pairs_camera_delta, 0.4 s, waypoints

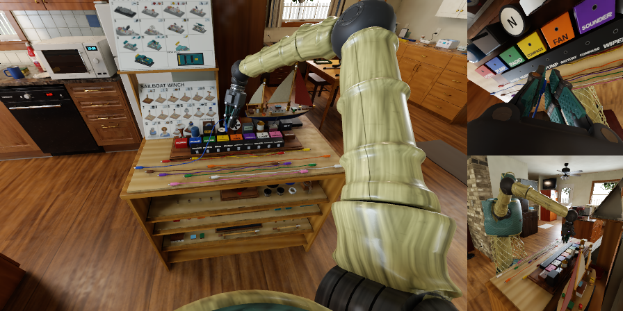R -18 -154 904, -22 90 38, 80 39 -46, 11. Base. Head -29 39. Camera 620, 0 -77 -64

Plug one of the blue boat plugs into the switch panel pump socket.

position x=+4 y=+19 z=+20 grip=-11 | base forward=+0 left=+0 turn_left=+0.0
